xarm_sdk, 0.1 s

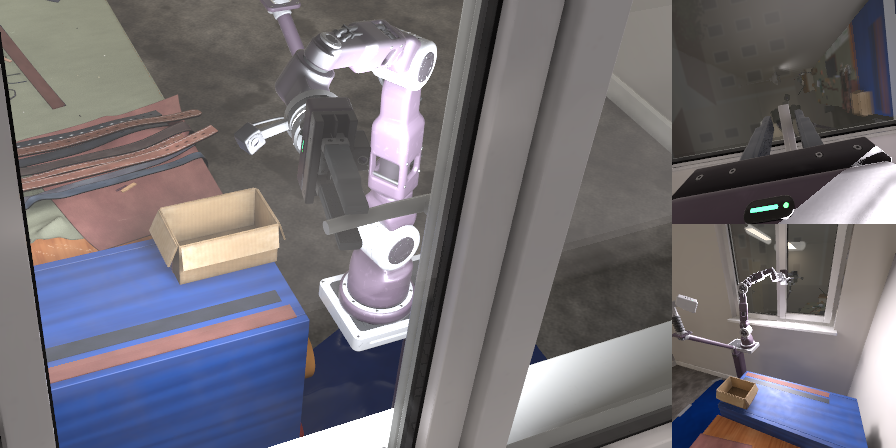R 387 375 1522, 21 98 -2, 4 -2 -100, 36. Camera 796 1094 2198, -37 -68 -64, -90 42 8
arm.set_servo_cartesian([387.4, 375.0, 1521.7, -90.9, -2.3, -12.2])
arm.set_gripper_position(280)

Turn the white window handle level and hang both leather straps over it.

arm.set_servo_cartesian([388.8, 375.7, 1518.1, -90.9, -2.7, -12.1])
arm.set_gripper_position(359)
